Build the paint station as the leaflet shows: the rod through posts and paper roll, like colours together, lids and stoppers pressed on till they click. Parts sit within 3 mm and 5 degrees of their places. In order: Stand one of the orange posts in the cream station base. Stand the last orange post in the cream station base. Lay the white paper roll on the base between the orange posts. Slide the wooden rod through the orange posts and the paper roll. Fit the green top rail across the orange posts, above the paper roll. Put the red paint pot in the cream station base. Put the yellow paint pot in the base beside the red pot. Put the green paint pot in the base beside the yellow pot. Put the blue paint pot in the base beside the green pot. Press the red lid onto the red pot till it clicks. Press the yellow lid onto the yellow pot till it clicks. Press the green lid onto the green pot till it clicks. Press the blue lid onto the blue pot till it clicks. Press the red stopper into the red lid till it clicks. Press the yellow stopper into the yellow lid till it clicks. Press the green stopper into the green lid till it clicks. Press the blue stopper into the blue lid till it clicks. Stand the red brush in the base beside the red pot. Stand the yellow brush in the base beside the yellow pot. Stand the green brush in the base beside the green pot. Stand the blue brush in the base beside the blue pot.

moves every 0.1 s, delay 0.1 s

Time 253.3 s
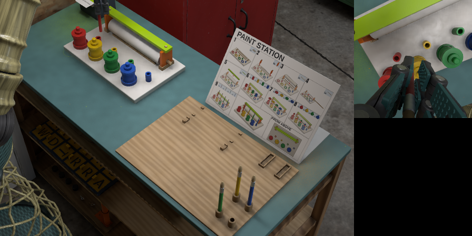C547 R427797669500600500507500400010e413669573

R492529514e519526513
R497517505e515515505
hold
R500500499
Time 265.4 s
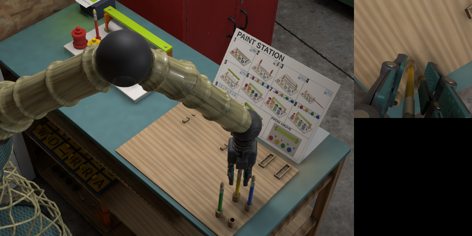C547 R545825492501600500599499489029e470678458

hold
hold
hold
hold
R499483500
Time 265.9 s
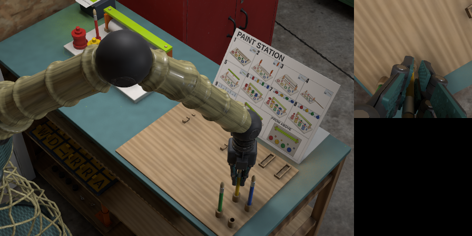C547 R545825492501600501599499489010e470678458

R498468503
R489461515e481477501
R480465529e481475511
R474475539e484477521
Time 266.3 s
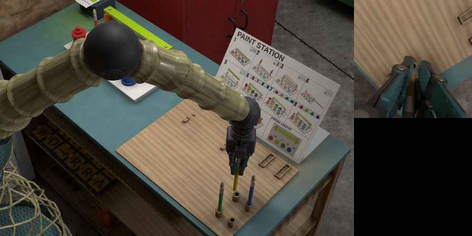C547 R541811498501600501599499489010e463669459

R471486545e488481527
R470492547500500500500e490484530
R469493547
R469493547
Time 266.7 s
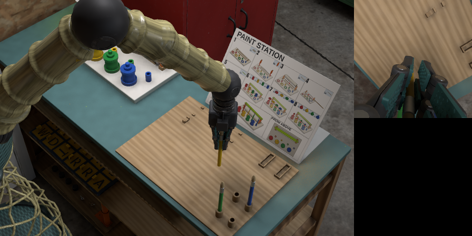C547 R530806515502600500599498489010e459663469

R469492548
R469493549
R469494548
R469494547
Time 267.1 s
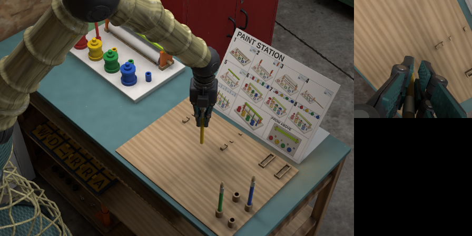C547 R516803538502600500599498489010e453656487

R469493547
R469493547
R469493548
R469494548
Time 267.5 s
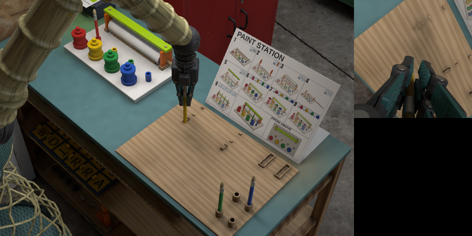C547 R504801556502600500599498489010e448653498

R469494547
R470494547
R470493548
R470493548
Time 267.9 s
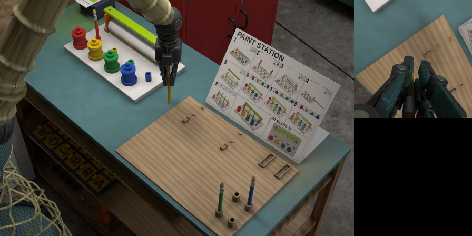C547 R489798579502600500599499489010e439650516

R469493547
R469493547
R469494547
R470494548
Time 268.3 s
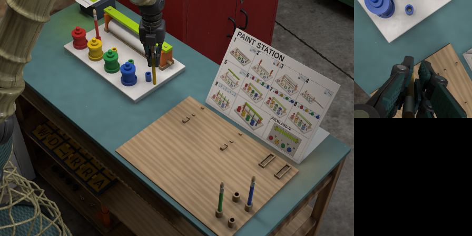C547 R478795597501600500599499489010e433650527

R470494547
R470493547
R470493547
R470494547
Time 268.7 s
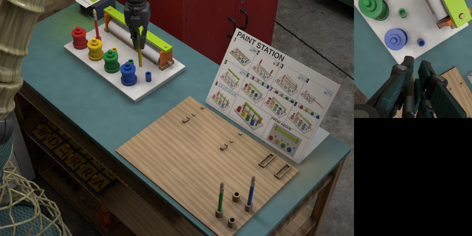C547 R465793618501600500599499489010e425651540

R470496547
R469498548
R469501548
R470505547
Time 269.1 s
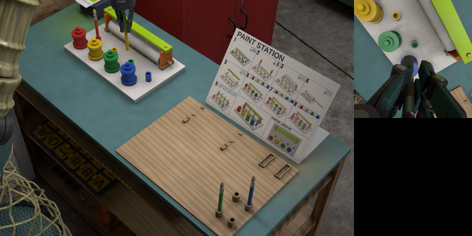C547 R452791638501600500599499489010e417655552

R471511546
R473522542e499524530
R477531535e511528527
R486534523e519526519
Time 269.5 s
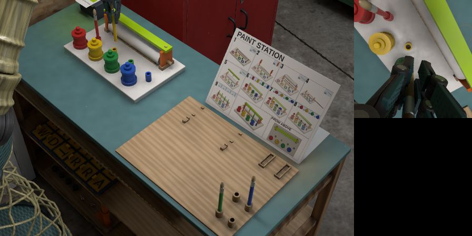C547 R439798657501600500599499489010e412663566

R493530511e518520512
R498518502
hold
R500500499
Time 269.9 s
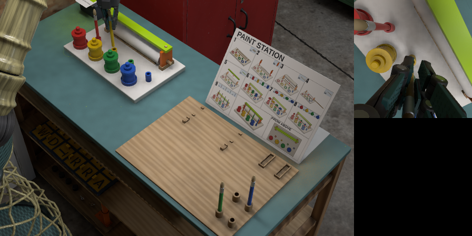C547 R437808662501600501599499489010e418672573

hold
hold
R501500499
hold
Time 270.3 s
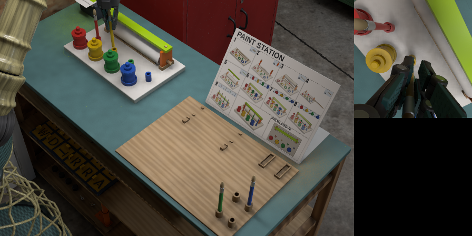C547 R437808662501600501599499489010e418672573

R501499498
hold
hold
R500500500
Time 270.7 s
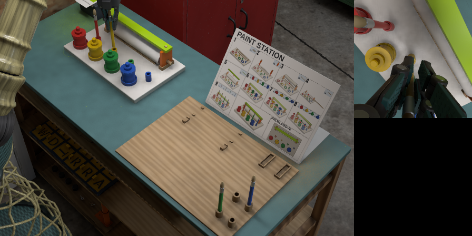C547 R437808661501600501599499489010e418672572

hold
R500503501
R500507502499500501500
R500510502
R500510501
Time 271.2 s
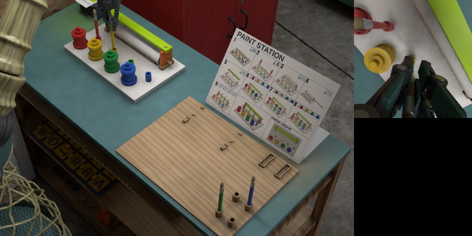C547 R437810662500600500599500489010e419673573

R500510500
R499511500
R499510501
R500505501
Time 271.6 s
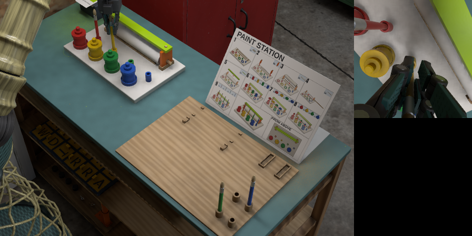C547 R437815662500600500599500489010e420676575

hold
hold
hold
hold
hold
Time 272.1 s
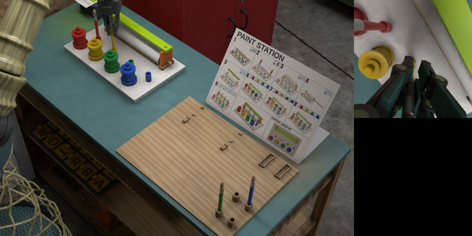C547 R437816662500600500599500489010e420676576

R499500500
R500500500
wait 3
R499507500
R499514500
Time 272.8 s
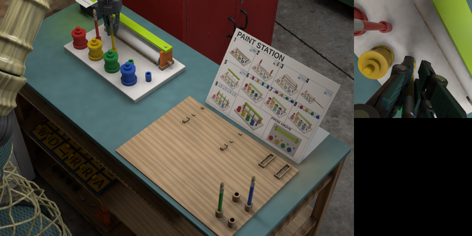C547 R437816662500600500599500489010e420676576

R500514500
R500507500500500500519
R499501500
hold
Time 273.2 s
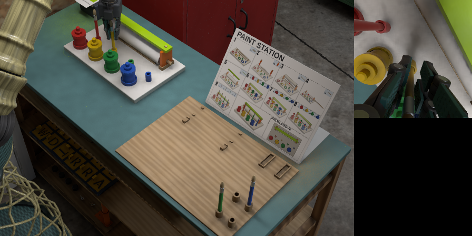C547 R437820662500600500599500489029e420679578

R500500500
R501500500
hold
hold
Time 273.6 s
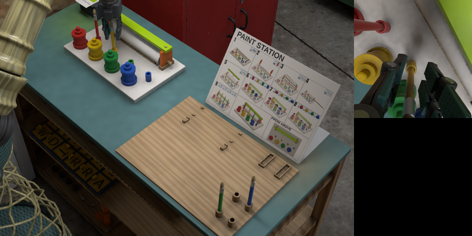C547 R437821662500600500599500489029e420679578

hold
hold
R500500500
hold
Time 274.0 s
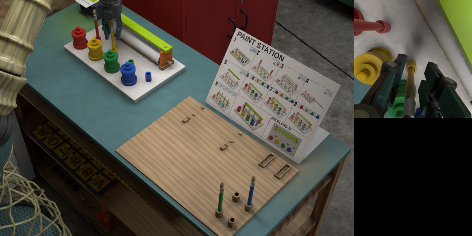C547 R437820662500600500599500489029e420679578

R500491500
R500477500
R500462500
R498452500
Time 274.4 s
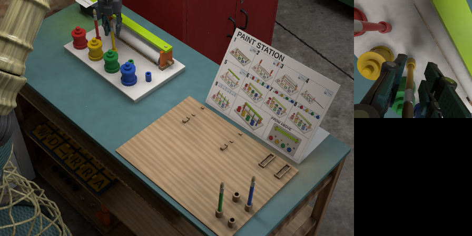C547 R437812662500600500599500489029e419674574

R502450493
R509455482500502500500
R517467469500504500500
R522479459499505501500
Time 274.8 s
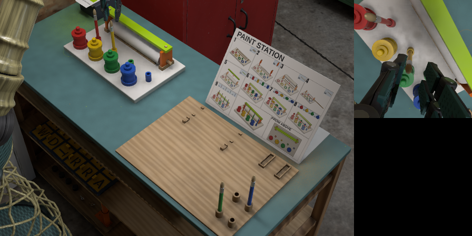C547 R439794657501600501599499487029e417665566

R524490453499505501500
R525497452499505500500
R526500452499505500500
R525500452500505500500
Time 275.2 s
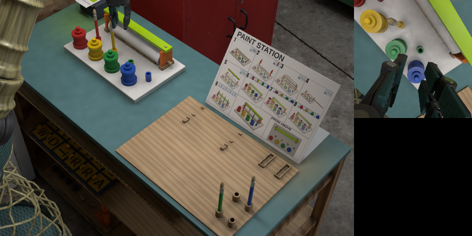C547 R451790635500600500598500479029e422655548

R526501452500505500500e514489468
R525501451499505500500e513491469
R525501452499505500500
R525501452499505500500
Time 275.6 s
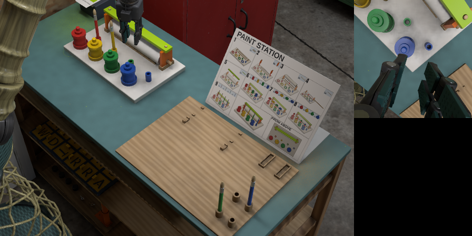C547 R461791616500600500596500473029e427651537

R525501453499505500500
R525501453500506500500
R525501452500506499500
R525501452499505499500
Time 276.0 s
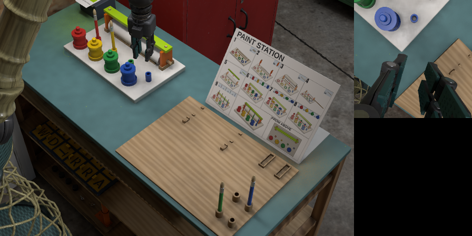C547 R472791596499600501594501465029e431648524

R524501453499505500500
R525501453499505500500
R525501452499505500500
R525501452499505499500
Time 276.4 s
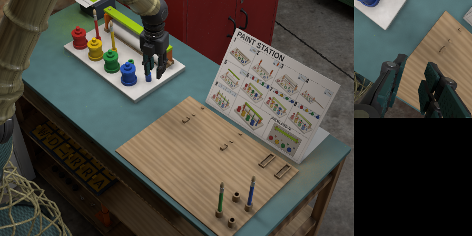C547 R482792575500600501591501458029e435646510

R525501453499505499500
R525501453499505500500e508501468
R525500453500505500500e508502467
R525501453500505499500e506502470
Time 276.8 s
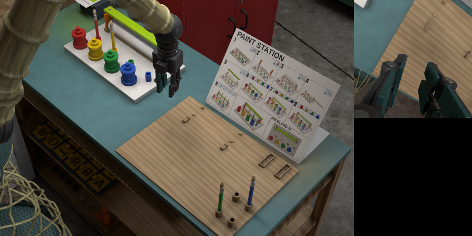C547 R494793552499600501587501451029e439646493

R525501454499505499500
R525500453499506499500
R526501452499506500500
R526501452500505500500
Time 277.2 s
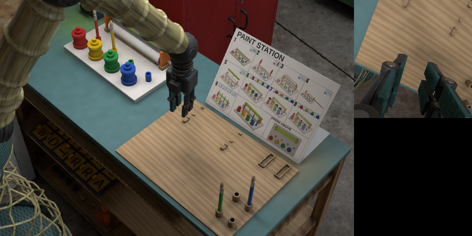C547 R504793534500600501583500444029e440647483

R526501453499505499500
R525500453499505499500
R525500454499505499500
R525500453499505500500e505508472
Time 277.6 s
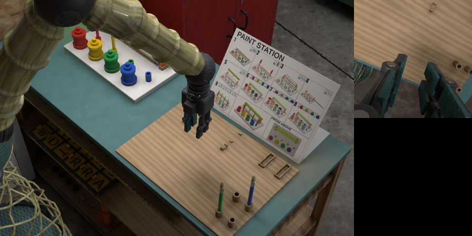C547 R514794513500600501579501438029e442650470

R526501453499505500500
R526501452500505499500
R525501453500506499500
R524502454499506500500
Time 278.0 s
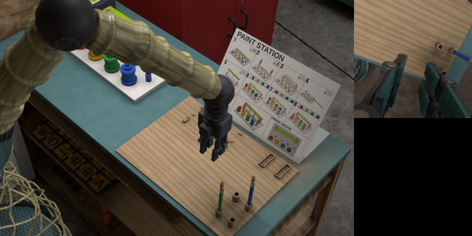C547 R525795492500600501574501432029e445654457

R521507462499504500500
R515513473499503499500
R508512485
hold
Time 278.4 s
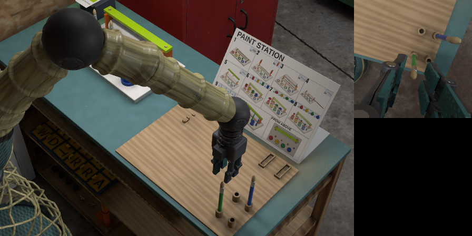C547 R533799477500600501570501428029e448659450

R500500501
R499499501
hold
hold
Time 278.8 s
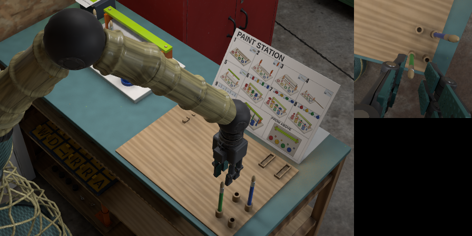C547 R533800476501600500570500428029e449660450

R499499502
hold
hold
hold
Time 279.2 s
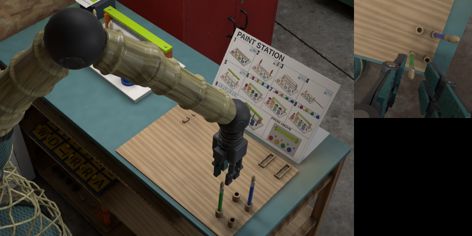C547 R533800477501600500570500428029e449660450

R499502500e501503495
R499513500e507507496
R500525499e514511501
R500534500
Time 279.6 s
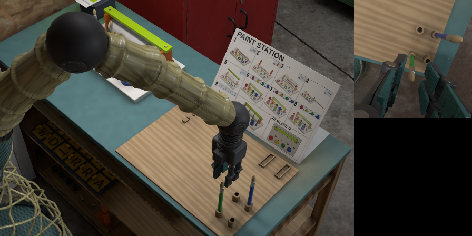C547 R533803477500600500570500428029e450661449

R500536500
R499535499
R499532499
R499524500
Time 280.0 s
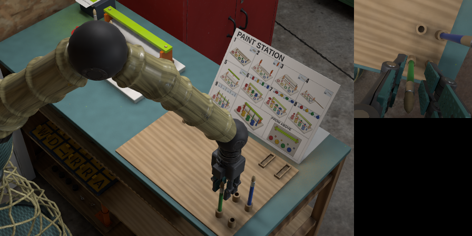C547 R533821476500600500569500428029e461670452

R499515501
R500506502
R499501501
hold
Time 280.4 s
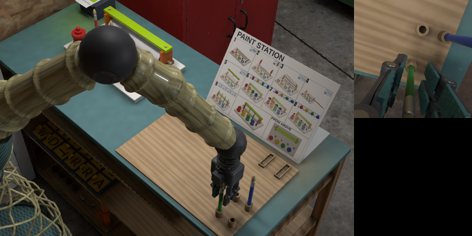C547 R533825476500600500569500428029e463672453

R499499500500500500470
hold
hold
hold
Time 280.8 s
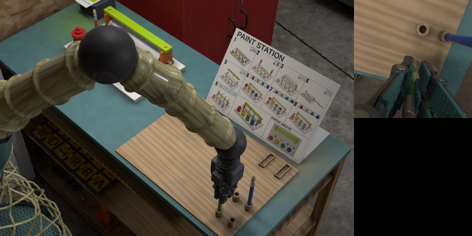C547 R533825476500600500569500428011e463672453

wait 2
R499485500
R498471503
R491467517
R483474532e486481514
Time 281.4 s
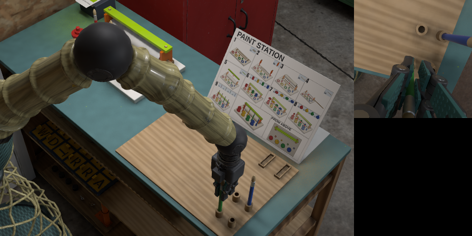C547 R533819477501600501570500428010e460668452

R479483544e490484522
R478490547
R478494548
R477495548
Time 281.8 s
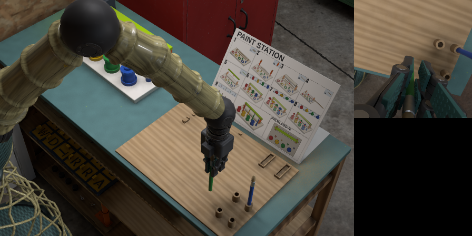C547 R525811493501600500570499428010e455661463

R476495549
R477494549
R477494550
R477494549
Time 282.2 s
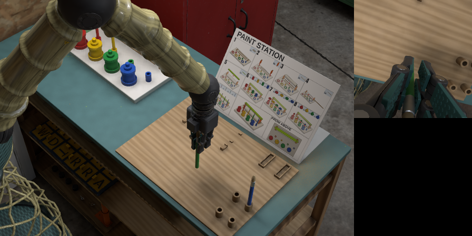C547 R516809514501600500569499428010e452656478

R477494549
R477494549
R477494549e492496527
R477494548e491497526
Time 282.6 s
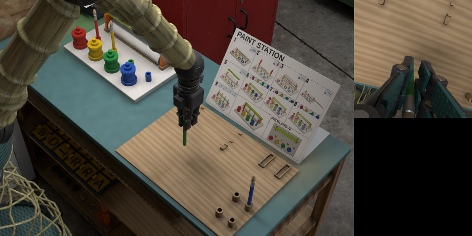C547 R505806538501600500570499428010e447652497

R477494548e490497529
R477494549e489497530
R477494549e488498530
R478495548
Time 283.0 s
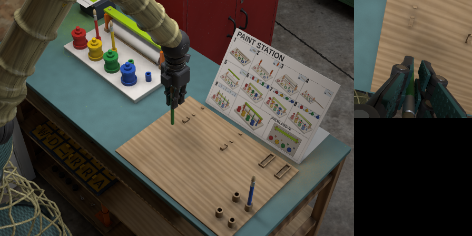C547 R495804559501600500569500428010e441650511

R478494548
R478494548
R477494548
R477494549
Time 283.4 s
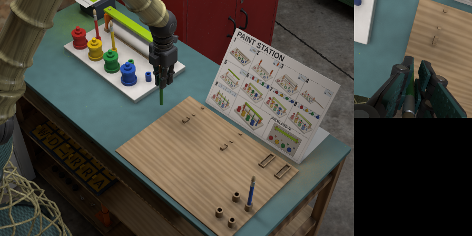C547 R487802577501600500570500428010e436650521

R477495549
R477495549
R478494548
R478494548
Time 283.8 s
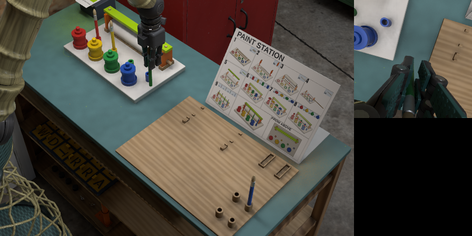C547 R477799598500600500569500428010e430651535

R478495548
R477496549
R477498549
R477502548
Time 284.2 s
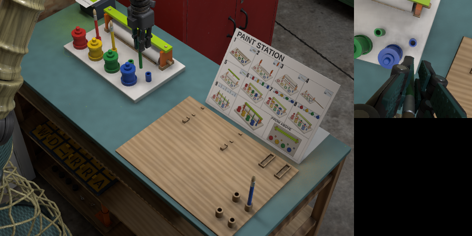C547 R467797619500600500569500428010e423654547

R479511545
R482520541
R487526528
R493525514
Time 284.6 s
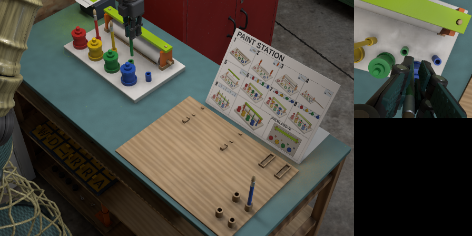C547 R458801639500600500570500428010e418662561

R498515504
R500505500
hold
hold
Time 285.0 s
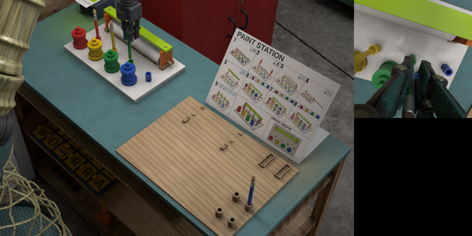C547 R457808643500600501570501428010e418666566

R500504500
R500509500
R501510499
R501509499
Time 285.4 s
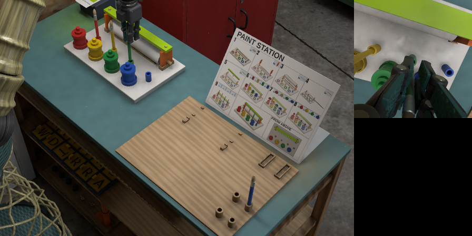C547 R457810643500600501570500428010e419667567

R500510500
R499512500
hold
R500502500
